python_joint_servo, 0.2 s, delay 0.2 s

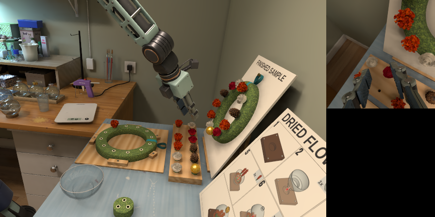R joints -6 48 -11 88 -116 -24 -78, 733 46 93, 52 23 -82, 39 -92 -1, 40. Torso joints 395. Camera 415 -603 410, 30 87 -40, 95 -29 7
arm.servo_j([-0.102, 0.836, -0.198, 1.540, -2.018, -0.417, -1.364])
arm.gripper.move(0.040)
torso.move(0.395)

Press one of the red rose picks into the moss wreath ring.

arm.servo_j([-0.056, 0.923, -0.148, 1.471, -1.962, -0.382, -1.444])
